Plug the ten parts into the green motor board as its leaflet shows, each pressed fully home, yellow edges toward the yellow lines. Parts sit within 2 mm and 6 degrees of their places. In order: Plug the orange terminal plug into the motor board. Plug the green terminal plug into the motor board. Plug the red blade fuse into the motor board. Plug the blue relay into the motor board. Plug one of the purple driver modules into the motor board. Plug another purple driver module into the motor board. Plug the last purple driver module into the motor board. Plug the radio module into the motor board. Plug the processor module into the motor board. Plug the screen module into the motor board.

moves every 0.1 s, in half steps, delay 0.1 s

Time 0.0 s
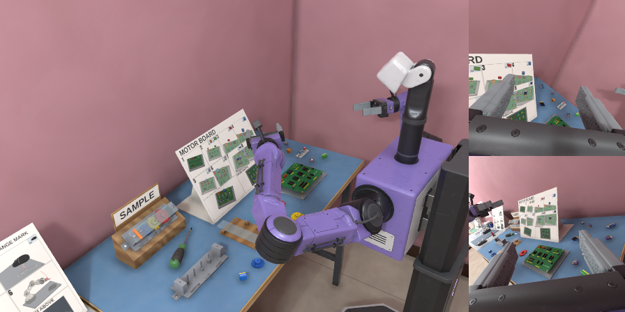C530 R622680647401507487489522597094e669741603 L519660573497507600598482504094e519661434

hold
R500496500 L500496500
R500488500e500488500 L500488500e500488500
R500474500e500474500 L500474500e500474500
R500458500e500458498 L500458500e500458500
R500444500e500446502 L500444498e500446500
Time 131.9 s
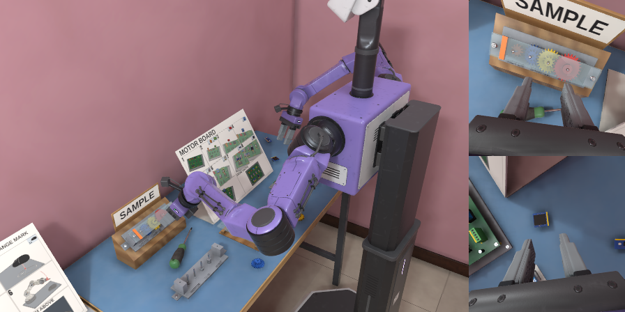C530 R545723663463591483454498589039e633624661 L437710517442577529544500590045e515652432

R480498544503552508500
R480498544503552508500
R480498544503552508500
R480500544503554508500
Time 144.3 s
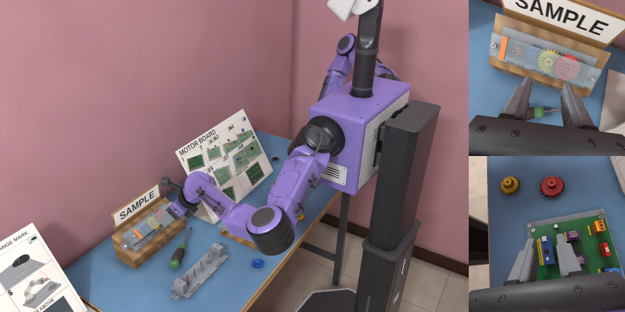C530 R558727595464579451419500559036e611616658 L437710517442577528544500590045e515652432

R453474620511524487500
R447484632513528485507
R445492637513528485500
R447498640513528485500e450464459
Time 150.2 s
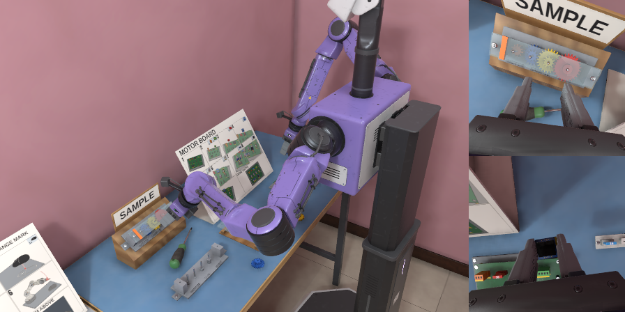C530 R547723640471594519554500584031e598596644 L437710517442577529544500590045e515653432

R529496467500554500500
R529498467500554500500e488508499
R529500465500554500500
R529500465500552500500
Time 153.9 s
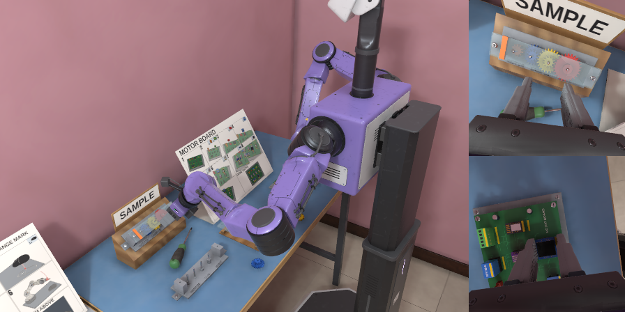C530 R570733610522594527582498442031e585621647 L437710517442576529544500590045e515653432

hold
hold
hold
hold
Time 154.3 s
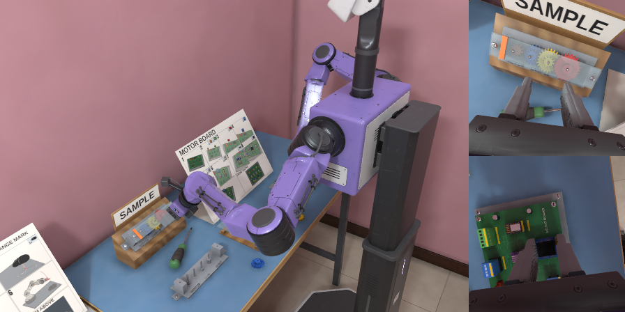C530 R570733610520594528581500442031e585623648 L437710517442576529544500590045e515653432

hold
R500508500
R500512500e505520507
hold
hold
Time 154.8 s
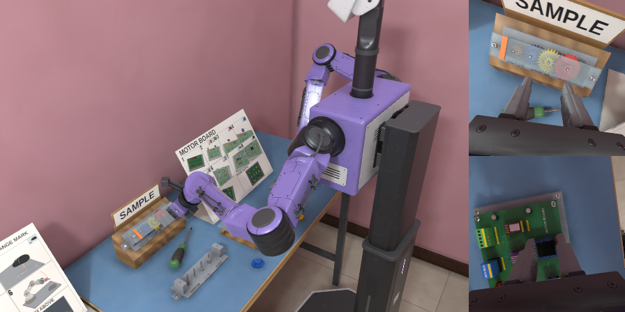C530 R570734610520594528581500442031e586623648 L437710517442576529544500590045e515653432

hold
hold
R500506500
R500502500498500500511
hold
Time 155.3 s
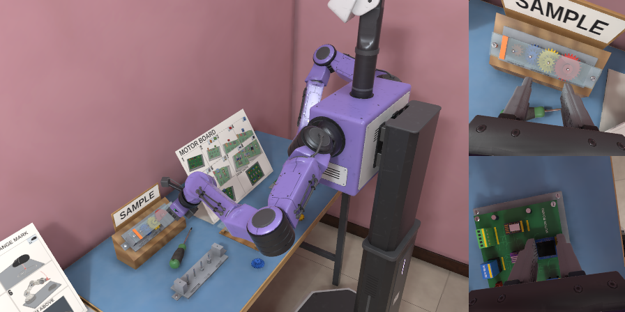C530 R570734610520594528581500442041e586624649 L437710517442576529544500590045e515653432

R500500500
R500498500500500502500
R500496498
R500484500
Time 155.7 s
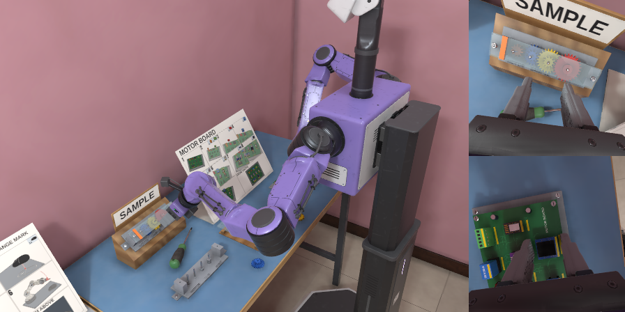C530 R570734610520594528581500442042e587625649 L437710517442577529544500590045e515653432

R500470500
R500452500
R500438500500500500525
R498414500
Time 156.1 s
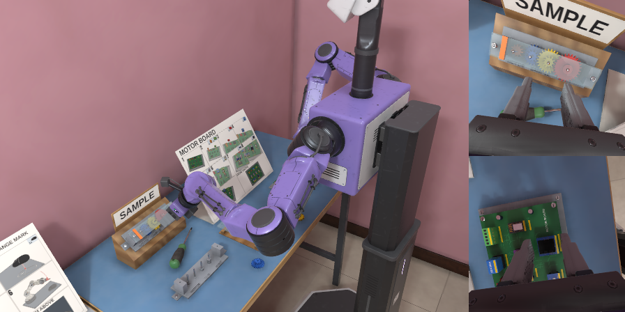C530 R570728610520594528581500442056e589620650 L437710517442577529544500590045e515653432

R498394500500500498538
R494376499
R488372499
R468384497
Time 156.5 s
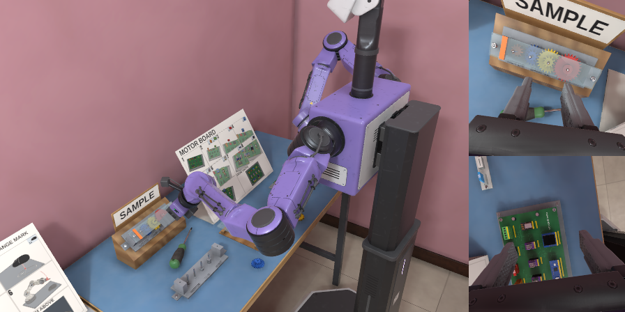C530 R570713610520594528581500442094e595612650 L437710517442577529544500590045e515653432

R450406493
R444448495
R450486495
R468506497500500500500e473500487
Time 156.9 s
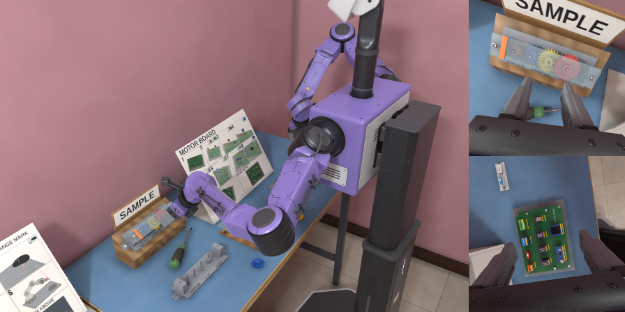C530 R563699609520594528581500442094e599604648 L437710517442576529544500590045e515653432

hold
R494504499
hold
hold
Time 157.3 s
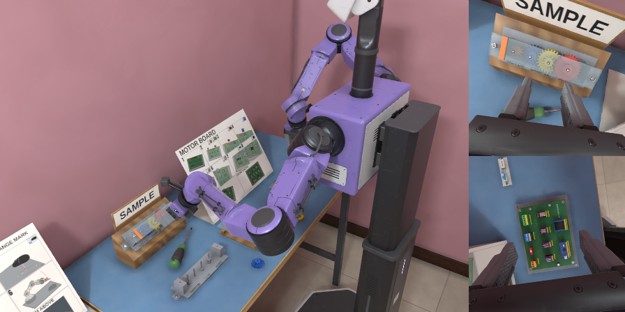C530 R560700609520594528581500442094e596604647 L437710517442577529544500590045e515653432

hold
hold
hold
hold
hold
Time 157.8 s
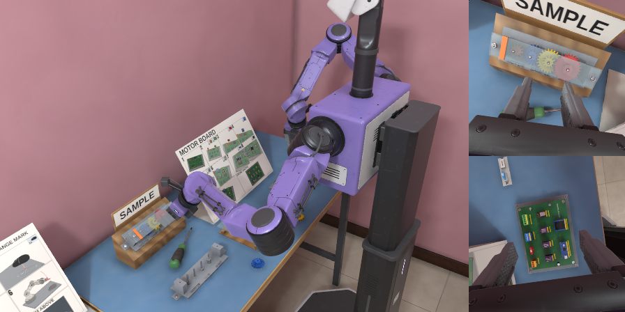C530 R560700609520594528581500442094e595604647 L437710517442577529544500590045e515652432

hold
hold
hold
hold
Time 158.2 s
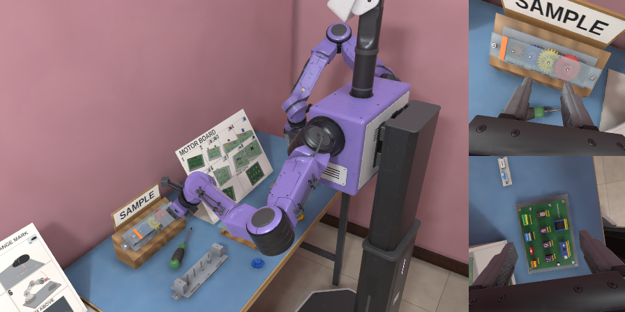C530 R560700609520594528581500442094e595604647 L437710517442577529544500590045e515652432

hold
hold
hold
hold
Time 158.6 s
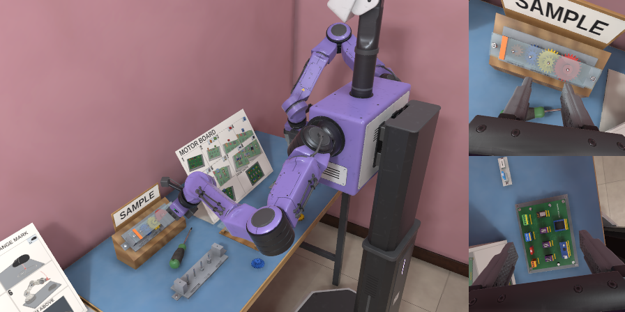C530 R560700609520594528581500442094e595604647 L437710517442577529544500590045e515652432

done
